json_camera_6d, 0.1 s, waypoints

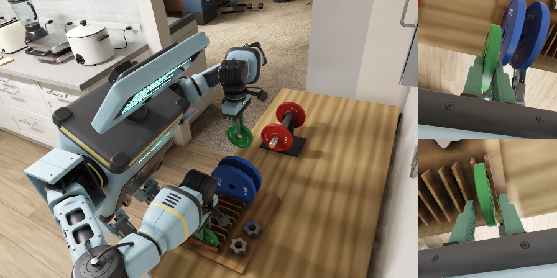R -16 279 930, 4 76 65, -51 58 -64, 32. L 100 -35 1017, 13 78 62, -50 59 -63, 13. Base. Camera 884, -13 -78 -62
{"right": {"position": [-0.016, 0.279, 0.930], "rotation": [0.861, 0.306, -0.407, -0.508, 0.578, -0.639], "gripper": 0.032}, "left": {"position": [0.100, -0.035, 1.017], "rotation": [0.855, 0.228, -0.465, -0.502, 0.589, -0.634], "gripper": 0.013}, "base": [0.000, 0.000, 0.000]}

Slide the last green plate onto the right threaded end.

{"right": {"position": [-0.016, 0.282, 0.933], "rotation": [0.856, 0.303, -0.419, -0.515, 0.575, -0.636], "gripper": 0.032}, "left": {"position": [0.099, -0.036, 1.016], "rotation": [0.855, 0.228, -0.467, -0.503, 0.587, -0.634], "gripper": 0.000}, "base": [0.000, 0.000, 0.000]}
